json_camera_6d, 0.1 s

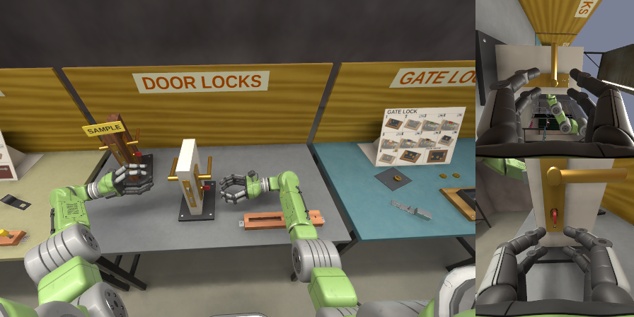R -57 128 751, -99 14 9, -3 -71 70, 26, tips 18 -21 146, 18 22 147, -18 21 147, -18 -21 146. L -339 66 690, 92 -27 27, 0 -70 -71, 46, tips 19 31 147, 18 -31 147, -18 -31 146, -18 30 146. Base. Head -3 45. Camera 743, 0 -71 -71
{"right": {"position": [-0.057, 0.128, 0.751], "rotation": [-0.162, -0.690, -0.705, -0.033, -0.710, 0.703], "gripper": 0.026, "thumb": [0.018, -0.021, 0.146], "index": [0.018, 0.022, 0.147], "middle": [-0.018, 0.021, 0.147], "ring": [-0.018, -0.021, 0.146]}, "left": {"position": [-0.339, 0.066, 0.690], "rotation": [-0.383, -0.655, 0.651, -0.003, -0.704, -0.710], "gripper": 0.046, "thumb": [0.019, 0.031, 0.147], "index": [0.018, -0.031, 0.147], "middle": [-0.018, -0.031, 0.146], "ring": [-0.018, 0.030, 0.146]}, "base": [0.000, 0.000, 0.000], "head": [-0.048, 0.786]}

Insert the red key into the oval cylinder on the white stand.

{"right": {"position": [-0.025, 0.127, 0.752], "rotation": [-0.163, -0.690, -0.705, -0.037, -0.710, 0.703], "gripper": 0.026, "thumb": [0.018, -0.021, 0.146], "index": [0.018, 0.020, 0.146], "middle": [-0.018, 0.021, 0.147], "ring": [-0.018, -0.021, 0.146]}, "left": {"position": [-0.339, 0.066, 0.690], "rotation": [-0.383, -0.655, 0.651, -0.002, -0.704, -0.710], "gripper": 0.046, "thumb": [0.019, 0.031, 0.147], "index": [0.018, -0.031, 0.146], "middle": [-0.018, -0.030, 0.146], "ring": [-0.018, 0.030, 0.146]}, "base": [0.000, 0.000, 0.000], "head": [-0.047, 0.786]}
